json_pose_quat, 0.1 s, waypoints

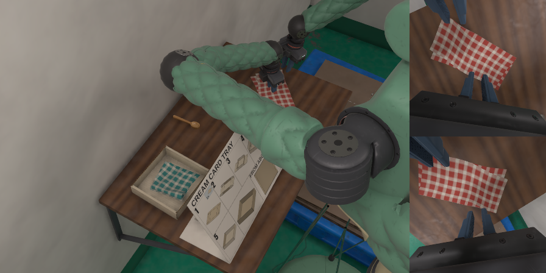R 688 -365 98, 6 10 -99, 100 -6 6, 18. L 651 -245 99, -1 -18 -98, -96 26 -4, 18. Base. Camera -150 799 1534, 45 -39 -81, -66 -75 -1
{"right": {"position": [0.688, -0.365, 0.098], "rotation": [0.014, -0.726, -0.685, -0.057], "gripper": 0.018}, "left": {"position": [0.651, -0.245, 0.099], "rotation": [0.057, 0.604, -0.792, 0.068], "gripper": 0.018}, "base": [0.000, 0.000, 0.000]}

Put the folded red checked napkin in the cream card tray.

{"right": {"position": [0.665, -0.355, 0.098], "rotation": [0.023, -0.792, -0.606, -0.065]}, "left": {"position": [0.664, -0.249, 0.098], "rotation": [0.079, 0.550, -0.829, 0.063]}, "base": [0.000, 0.000, -0.001]}
